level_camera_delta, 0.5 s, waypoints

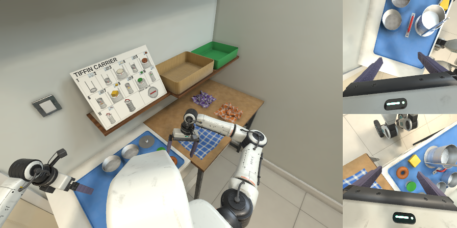R 8 779 489, -23 95 -22, -96 -25 -9, 128. L -447 681 282, 7 98 20, 95 0 -32, 128. Base. Camera 900, -3 69 73, 100 5 0

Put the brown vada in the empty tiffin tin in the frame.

R476480506510497487500 L500500500 B500500500
